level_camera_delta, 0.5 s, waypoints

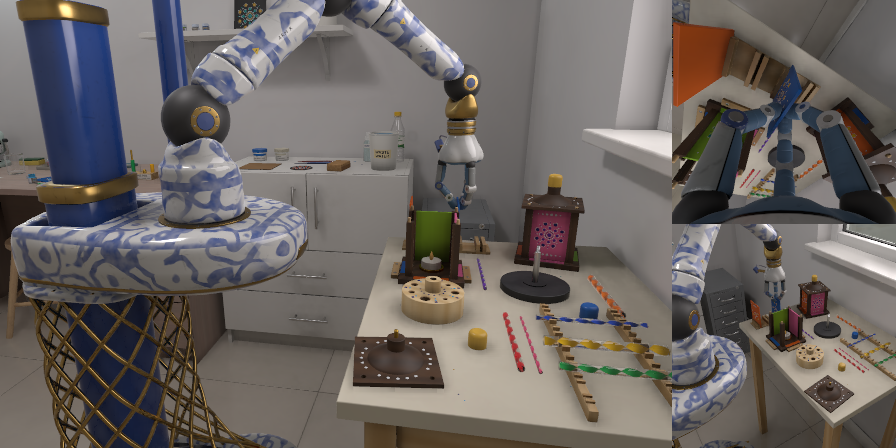R 266 256 1016, 3 100 0, 98 -3 -21, 1, tips 0 -11 146, 7 4 145, -5 4 146. Base. Camera 363, 0 28 96, 100 2 0

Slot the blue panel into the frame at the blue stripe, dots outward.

R498471499500500500515t500521487i479486483m522484481 B500500500
